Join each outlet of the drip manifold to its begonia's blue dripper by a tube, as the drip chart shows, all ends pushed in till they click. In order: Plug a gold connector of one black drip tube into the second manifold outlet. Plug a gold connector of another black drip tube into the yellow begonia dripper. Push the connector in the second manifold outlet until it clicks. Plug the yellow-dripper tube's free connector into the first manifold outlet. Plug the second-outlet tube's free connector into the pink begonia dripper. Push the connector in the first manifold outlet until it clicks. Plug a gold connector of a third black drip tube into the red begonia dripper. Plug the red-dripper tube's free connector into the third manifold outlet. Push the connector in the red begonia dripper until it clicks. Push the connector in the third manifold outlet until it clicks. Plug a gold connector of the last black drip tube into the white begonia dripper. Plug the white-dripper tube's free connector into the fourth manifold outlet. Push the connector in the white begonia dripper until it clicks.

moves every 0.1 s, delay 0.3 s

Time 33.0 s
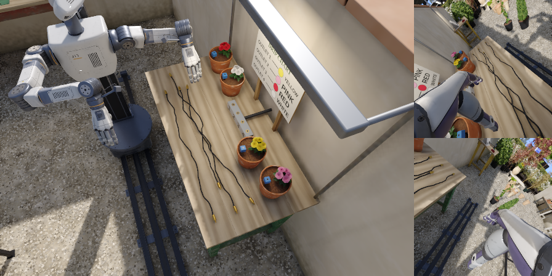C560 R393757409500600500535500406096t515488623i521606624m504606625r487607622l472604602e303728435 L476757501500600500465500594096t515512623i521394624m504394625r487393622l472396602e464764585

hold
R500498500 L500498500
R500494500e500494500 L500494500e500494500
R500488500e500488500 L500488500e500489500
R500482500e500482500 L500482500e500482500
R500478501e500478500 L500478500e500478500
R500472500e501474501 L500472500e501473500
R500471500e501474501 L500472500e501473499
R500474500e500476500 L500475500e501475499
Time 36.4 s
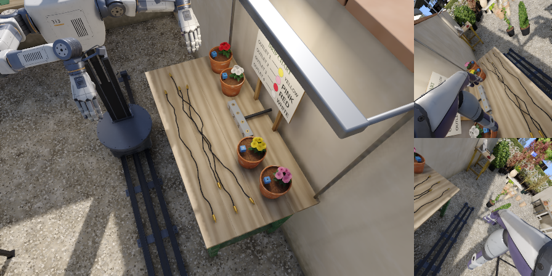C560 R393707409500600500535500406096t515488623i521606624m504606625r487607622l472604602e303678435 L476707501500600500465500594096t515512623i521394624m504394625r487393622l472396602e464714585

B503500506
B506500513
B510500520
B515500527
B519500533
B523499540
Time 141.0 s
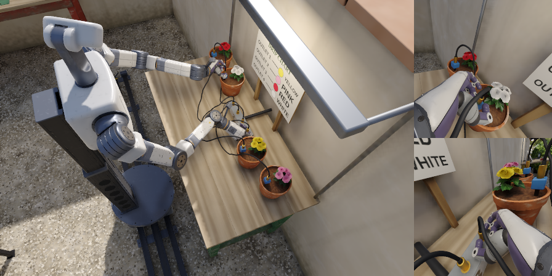C560 R556810446567565536554489417021t520521607i517571607m506544568r490541559l479539556e462769384 L527779525581559501502499400022t517478606i517427608m506457574r490460566l478461559e408753520

R463479480m500500502r500500502e480516467 L464490503
R459467478500500499500e478514466 L457488508
R460456480r500500502e479511471 L454486513
R463449485e490505477 L453484513
R467444493e503500485 L453481510
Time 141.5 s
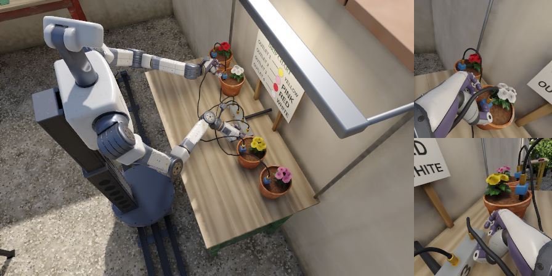C560 R544804440567565536555489417020t517522606i517571607m506543574r490540564l478539559e454775372 L515776526581559501502499400021t517478606i517428608m506457574r490460566l478461559e396753526

R472441499e509497497 L454479507
R477438503e510496508 L455476504
R480436504 L457473502
R484440503e505496523 L462471500e471473515
R488448501e506496523 L470472498e479475513
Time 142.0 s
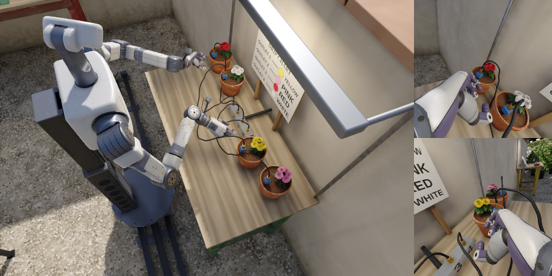C560 R527776435568565536554489417020t517523606i517572607m506544574r490540566l478539559e454776366 L491766531581559501502499400021t517478606i517428608m506457574r490460566l478461559e376744535

R492459500e508495520 L479476497e486480510
R495470500e509494514 L487482497
R497481501e506495509 L493489498
R499491500 L496494500
hold
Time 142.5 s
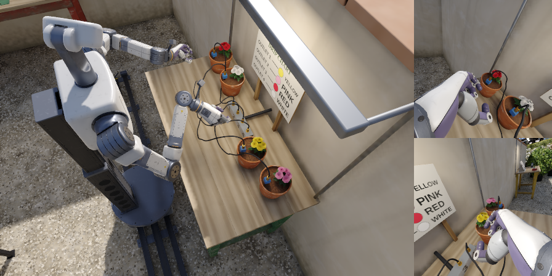C560 R521753435568565535554489417020t517523606i517572607m506544574r490540566l478539559e457774375 L477754530581559501502499400021t517478606i517428608m506457574r490460566l478461559e366734541

L500500500
hold
hold
hold
hold
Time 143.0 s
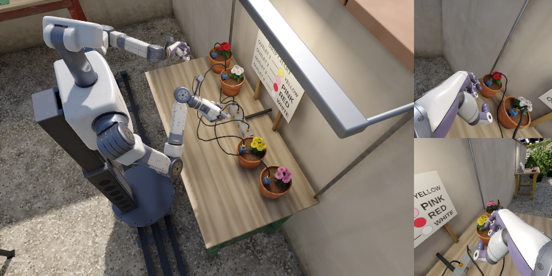C560 R521750435568564535554489417020t517523606i517572607m506544574r490540566l478539559e458773376 L476753530581559501502499400021t517478606i517428608m506457574r490460566l478461559e365733541

hold
hold
hold
hold
hold
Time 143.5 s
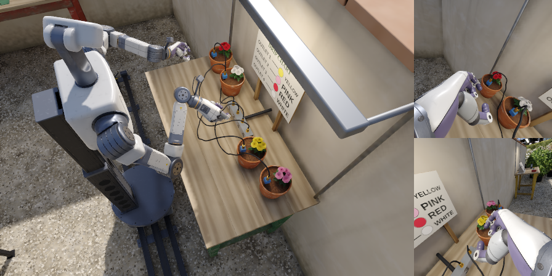C560 R521750435568564535554489417020t517523606i517572607m506544574r490540566l478539559e458773376 L476753530581559501502499400021t517478606i517428608m506457574r490460566l478461559e365733541

hold
hold
hold
hold
hold
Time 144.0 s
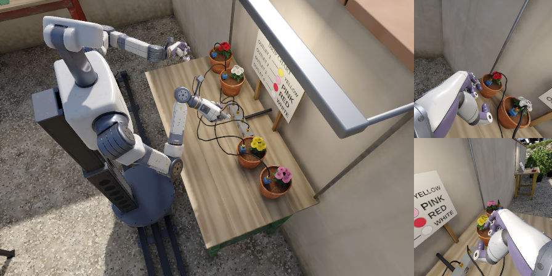C560 R521750435568564535554489417020t517523606i517572607m506544574r490540566l478539559e458773376 L476753530581559501502499400021t517478606i517428608m506457574r490460566l478461559e365733541

done
